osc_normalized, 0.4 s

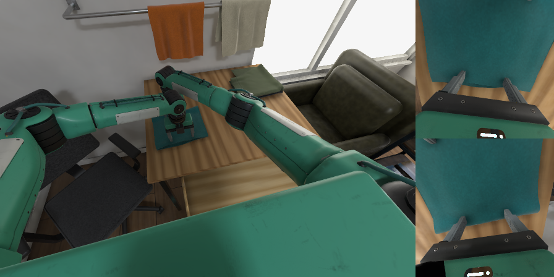R 747 0 827, 0 0 -100, -2 100 0, 90. L 589 -11 823, 0 0 -100, 1 -100 0, 90. Base. Head -14 54. Camera 128 -17 1434, 56 -14 -82, -25 -97 0

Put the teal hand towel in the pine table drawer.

[0.002, -0.003, -0.018, 0.000, 0.000, 0.000, -0.63, -0.001, 0.002, -0.013, 0.000, 0.000, 0.000, -0.64, 0.000, 0.000, 0.000, 0.000, 0.000]
